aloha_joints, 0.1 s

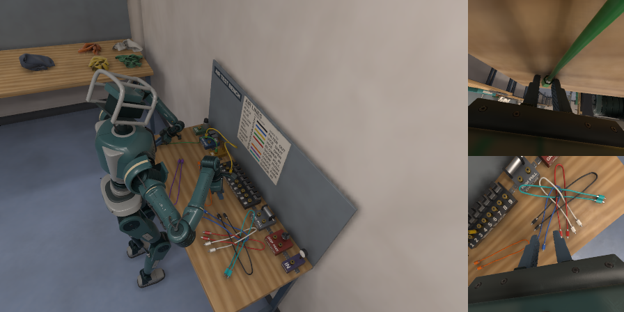R joints 135 89 -110 132 -90 103 -106, 336 -381 288, 26 -16 -95, -54 -84 0, 27. L joints 84 52 -123 101 -81 94 -154, 267 333 16, -66 27 -70, -38 -93 0, 22. Torso joints 463. Base. Camera -138 -1034 1344, 44 56 -70, 85 -50 13
[1.458, 0.905, -2.152, 1.767, -1.411, 1.632, -2.690, 0.20, 2.349, 1.550, -1.918, 2.311, -1.569, 1.801, -1.853, 0.24, 0.463, 0.000, 0.000, 0.000]

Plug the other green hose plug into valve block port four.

[1.454, 0.907, -2.153, 1.769, -1.415, 1.622, -2.692, 0.00, 2.350, 1.546, -1.918, 2.310, -1.567, 1.802, -1.851, 0.24, 0.462, 0.000, 0.000, 0.000]
